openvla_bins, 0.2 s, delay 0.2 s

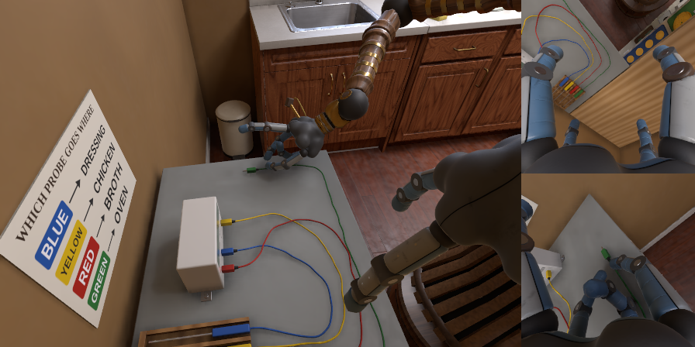R 28 -41 899, -77 51 38, 63 51 59, 96, tips 0 -142 158, 17 0 179, 0 -26 114, -18 0 179. L 208 115 319, 4 70 71, 98 -15 10, 195, tips 0 110 179, 110 0 179, 0 -110 179, -110 0 179. Camera 1505, -5 -71 -70

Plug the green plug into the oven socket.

120 134 133 128 128 128 126 128 128 128 128 128 128 128 128 128 128 128 128 128 128 128 128 128 128 255 128 128 128 128 128 128 128 128 128 128 128 128
